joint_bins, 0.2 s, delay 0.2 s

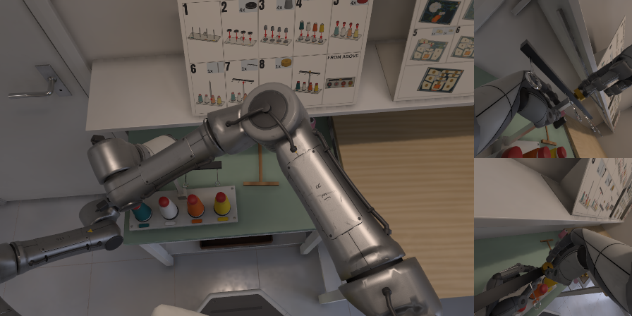R joints 96 2 -97 91 78 -100 161, 542 148 1021, 0 0 -100, 60 -80 0, 15, tips 16 37 134, 26 65 136, 7 71 138, -11 44 72. L joints 34 58 -87 100 66 41 75, 546 155 936, 0 -100 0, -100 0 -1, 6, tips 16 -37 134, 26 -59 135, 4 -59 134, -11 -47 60. Torso joints 847. Base. Camera 151 -5 1884, 41 -3 -91, -8 -100 0

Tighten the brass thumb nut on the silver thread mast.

130 151 111 153 79 177 71 34 128 128 128 128 128 128 128 127 127 128 128 128 128 129 128 129 128 128 128 0 128 128 128 128 128 128 128 129 127 128 128 128 126 128 128 128
